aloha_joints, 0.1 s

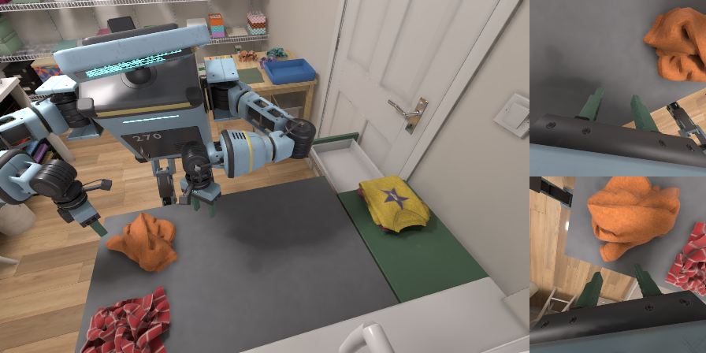R joints 124 51 -95 128 -89 87 -49, 403 -200 911, 1 0 -100, 81 58 1, 56. L joints 112 38 -82 124 84 -92 44, 417 119 912, 7 -7 -100, -65 -76 1, 49. Torso joints 386. Base. Camera 906 203 1553, -67 15 -73, 22 97 0
[1.956, 0.668, -1.435, 2.160, 1.470, -1.602, 0.775, 0.45, 2.156, 0.891, -1.660, 2.228, -1.548, 1.515, -0.856, 0.51, 0.386, 0.000, 0.000, 0.000]

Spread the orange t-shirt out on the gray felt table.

[1.956, 0.668, -1.435, 2.160, 1.470, -1.602, 0.775, 0.45, 2.139, 0.906, -1.666, 2.232, -1.569, 1.509, -0.726, 0.51, 0.386, 0.000, 0.000, 0.000]
